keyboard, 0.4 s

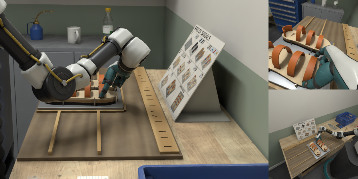R -99 459 1507, -48 88 -3, -7 0 100, 53, tips 17 1 125, 15 93 126, 7 45 63, -10 43 56, -22 42 51. Base. Camera 525, 1 29 96, 100 -3 0

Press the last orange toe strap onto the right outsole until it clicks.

> f10 s1 x15 thumb 1 1 0
